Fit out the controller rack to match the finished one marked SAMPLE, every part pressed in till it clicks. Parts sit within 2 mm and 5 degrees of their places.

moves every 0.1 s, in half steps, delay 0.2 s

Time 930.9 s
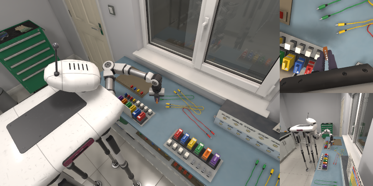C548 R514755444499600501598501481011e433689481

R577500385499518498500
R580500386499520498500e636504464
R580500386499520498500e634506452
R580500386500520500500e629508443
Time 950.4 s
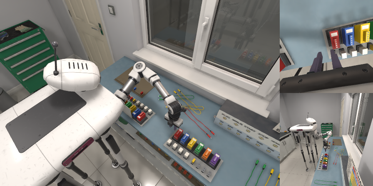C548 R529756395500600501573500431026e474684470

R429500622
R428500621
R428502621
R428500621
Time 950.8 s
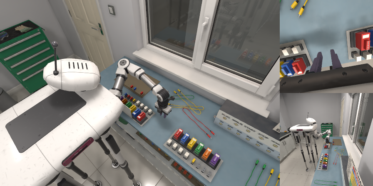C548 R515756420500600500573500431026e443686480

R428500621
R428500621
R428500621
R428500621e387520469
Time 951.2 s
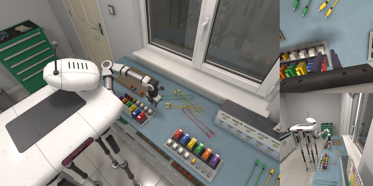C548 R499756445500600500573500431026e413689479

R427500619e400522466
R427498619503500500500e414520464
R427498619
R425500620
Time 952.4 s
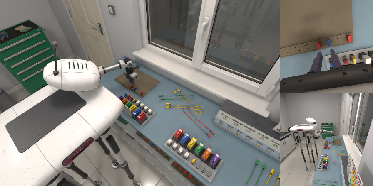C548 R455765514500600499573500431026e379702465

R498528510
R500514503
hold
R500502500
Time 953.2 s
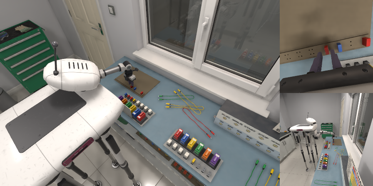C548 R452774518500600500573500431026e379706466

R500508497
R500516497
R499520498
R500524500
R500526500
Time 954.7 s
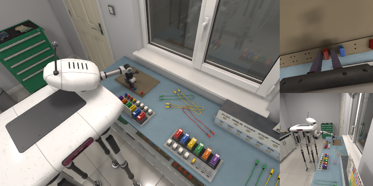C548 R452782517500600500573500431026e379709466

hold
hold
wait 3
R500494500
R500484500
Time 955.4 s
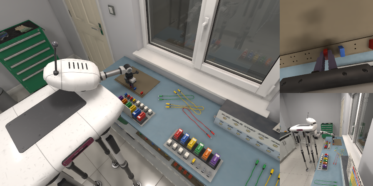C548 R452782517500600500573500431011e379709466

R502462496
R507442489
R517422473e496468495
R530412455
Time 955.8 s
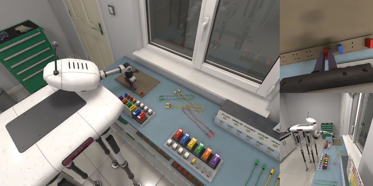C548 R453775517500600501573500431011e379706466

R547414431
R560422409
R570444393
R574464385
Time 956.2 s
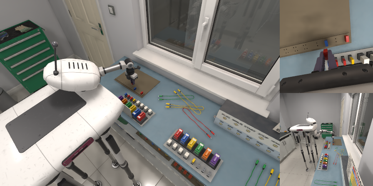C548 R462757504500600501573501431011e380697465

R576484381
R577494380
R579500379
R577502380
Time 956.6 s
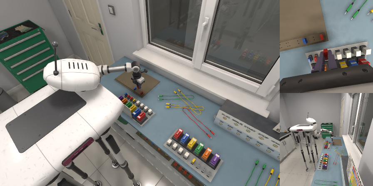C548 R478752480500600501573501431011e388691470

R576502378e593488538
R576502378497500500500
R577500380
R575502380
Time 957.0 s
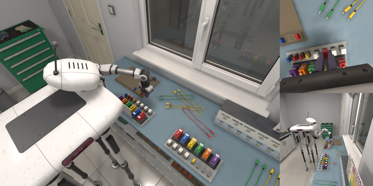C548 R494752455499600501573501431011e407688477

R575500380
R575500380
R575500380
R573500381e649488474
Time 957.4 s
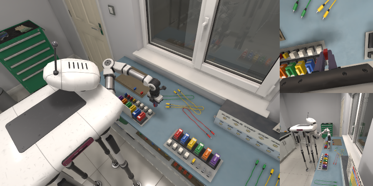C548 R510752430499600501573501431011e436682480

R572500379e647494462
R572500379e643498450
R572500379
R573500378
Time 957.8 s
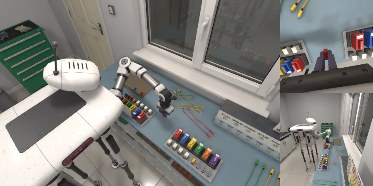C548 R525752406499600501573501431011e467680473

R573500378
R572500379
R572500379
R571500378
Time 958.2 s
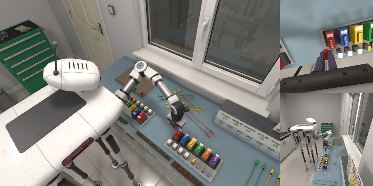C548 R540752380499600501573502431011e493680455

R571506378
R572514379
R568536385
R563558394
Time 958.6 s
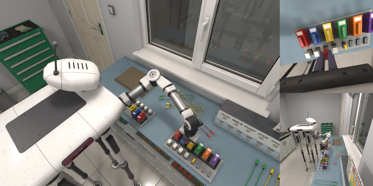C548 R555754355499600501573502431011e511683432

R551578414499500498500
R539584437
R526572463
R516552482
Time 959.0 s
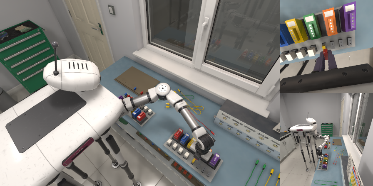C548 R565768336499600502573502431011e520693412

R507530496
R502514499
hold
hold
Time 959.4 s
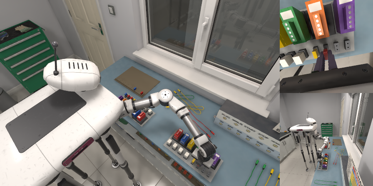C548 R567775334500600501573501431011e522698409

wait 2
R500504500498500501500
R500506500
R500508500
R500510500
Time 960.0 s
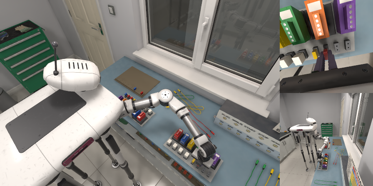C548 R567776334499600500573501431011e522698409

R500512500
R500514500
R500518500
R498520501
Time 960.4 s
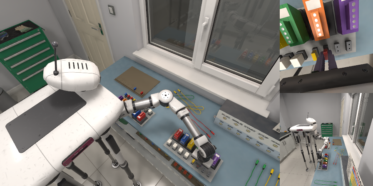C548 R567778334499600500573501431011e522699409

R498520501
R498520501
hold
hold
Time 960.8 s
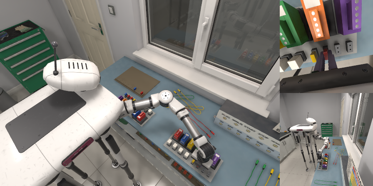C548 R567780334500600500573500431011e522700409

R498508501
R498500501
R498498501
hold
hold
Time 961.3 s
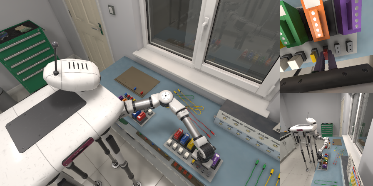C548 R567780334500600500573501431011e522700409

hold
hold
R498498501501500502515
hold
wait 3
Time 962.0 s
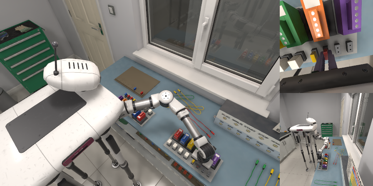C548 R567780334499600501573501431025e522700409

hold
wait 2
R502494499
R500486500
R500464500
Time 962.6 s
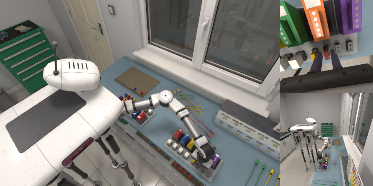C548 R567779334499600501573501431026e522700409

R500446503
R495428509
R486422521e487464531
R476428543
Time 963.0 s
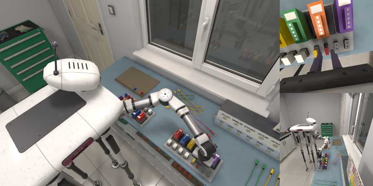C548 R567769335499600501573501431026e521694410

R465444565
R453466588500500500500
R443484604
R436496614
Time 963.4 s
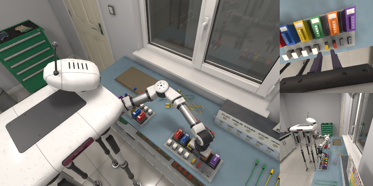C548 R560757347500600501573501431026e515687424

R434500618
R434500621
R434500621
R433502620
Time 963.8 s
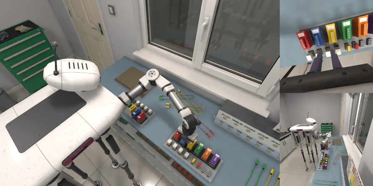C548 R547756371500600500573500431026e501682447

R433502620
R434502618e388500584
R434502621e378508579
R435502620e371504567
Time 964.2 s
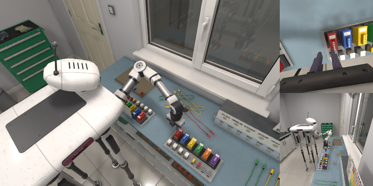C548 R533756395500600500573500431026e479681466

R435500620e365506556
R434500618e362506543
R434500618e359508533
R435502620
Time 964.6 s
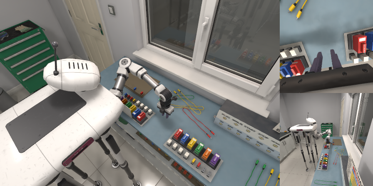C548 R519756420500600500573500431026e451682478

R435500620502500499500
R435500620
R434500618
R437500619
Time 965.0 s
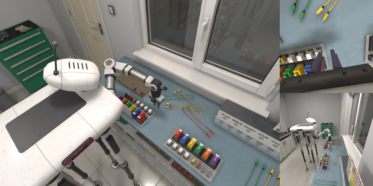C548 R505756444500600500573500431026e422685480

R435500620
R435502620
R436506617e427522477
R439522612e441530481
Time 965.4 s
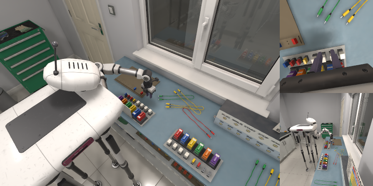C548 R491756469500600499573499431026e401688475

R444540602
R456558582
R468568559
R482562535
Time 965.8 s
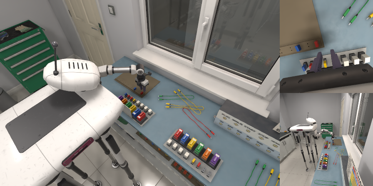C548 R479763490500600499573499431026e391695472

R491546520
R496526508
R498512501
R500504500
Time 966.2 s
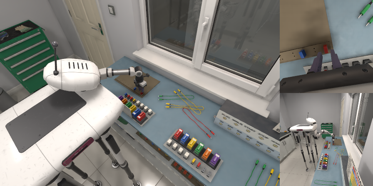C548 R476774495500600499573500431026e390700473

hold
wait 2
R502502499
R501506502
R501512502
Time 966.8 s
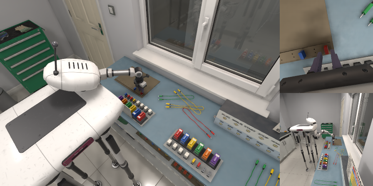C548 R476774495500600500573500431026e390700473

R501516502
R500522500
R500524500
R500522500
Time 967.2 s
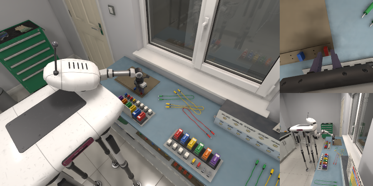C548 R477778495500600499573500431026e391702473

R500516500
R501510502
hold
R500502500
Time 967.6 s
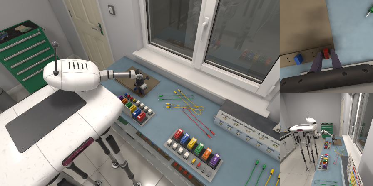C548 R477781495500600500573500431026e391703473

hold
hold
hold
R500500500500500500474
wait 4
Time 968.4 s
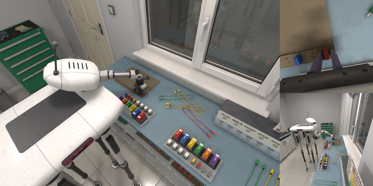C548 R477781495500600500573500431023e391703473

hold
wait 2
R500494500
R502484499
R502464496
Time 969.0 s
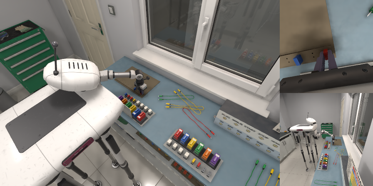C548 R477781495500600500573500431011e391703473

R505446491
R512426477
R523416458
R538414433
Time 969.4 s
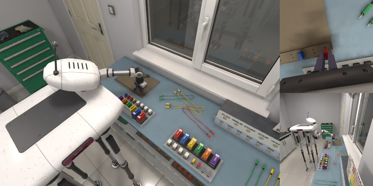C548 R478771493500600500573500431011e391698473

R550422410
R560442394e551466515
R564462386e566474521
R566482382e580478522
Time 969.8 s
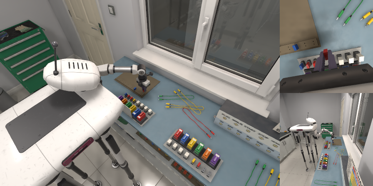C548 R488755476500600500573500431011e398688474

R566492382e593478522
R567500380e606482519
R567500380e615482514
R567502380e624484507
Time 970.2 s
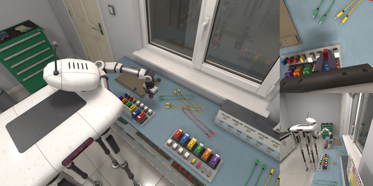C548 R502752452500600500573501431011e416683479

R567500380e632486498
R566500382
R566500382e640508481
R567500383e642526474
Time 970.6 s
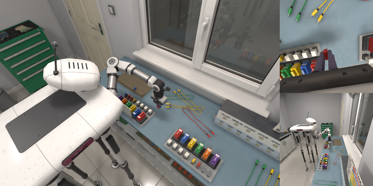C548 R516752427500600501573501431011e443680479

R569500382498500501500e642522462
R567500380e635506444
R567500380e628496429
R567498380e617498422
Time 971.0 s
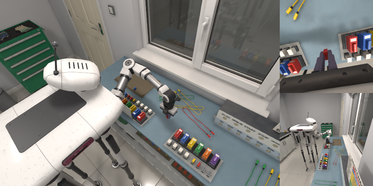C548 R530752403499600500573501431011e473683471

R567498383e609504416
R569500382
R569500382
R569500382
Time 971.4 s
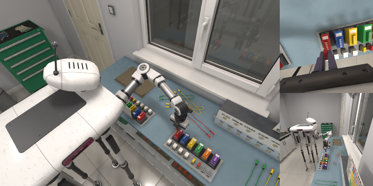C548 R545752378498600501573502431011e496683453

R569500382
R570506383
R570518383
R565540390
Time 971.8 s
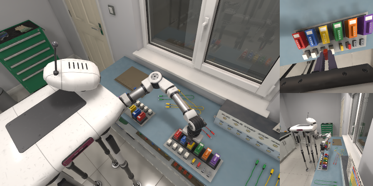C548 R559753353498600501573502431011e513686430

R560562399
R549578421
R538582443
R525568467
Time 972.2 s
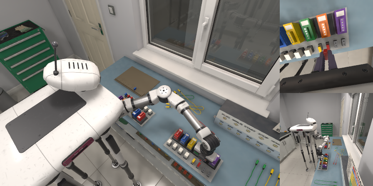C548 R570764333498600501573502431011e522695407

R514548483
R507526496
R503514500
hold
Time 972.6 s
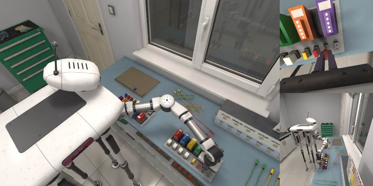C548 R574775327499600501573501431011e523701400

hold
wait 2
R500502500
R500506500
R500510500
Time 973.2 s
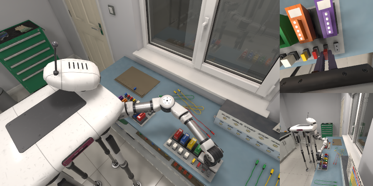C548 R574775328499600501573501431011e523702400

R500510500
R498512501
R498514501
R500518500
